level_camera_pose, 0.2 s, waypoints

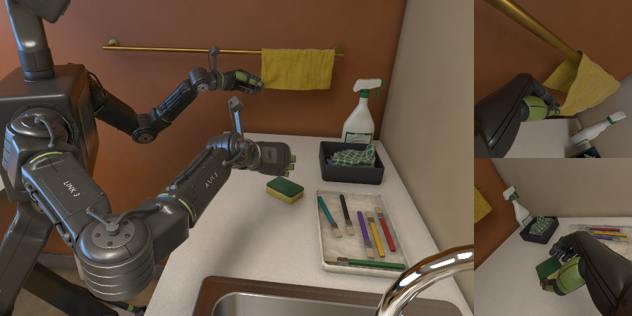R 81 402 786, -3 57 82, 100 0 3, 47, tips 15 15 125, 21 77 125, 4 77 125, -13 78 122, -28 80 109. L 85 338 1234, 96 24 -14, -15 3 -99, 0, tips 12 -42 126, 17 -52 126, 3 -48 125, -12 -47 121, -28 -49 109. Base. Camera 1483, 0 46 89, 100 0 0
R520601446497557582600500503047t500500500i500500500m500500500r500500500l500500500 L521584559596524486485503401000t500500500i500500500m500500500r500500500l500500500 B500500500

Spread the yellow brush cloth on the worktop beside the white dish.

Ri500499500m500499500 L521584556595525484483504402000t505473489i502518493m501507496
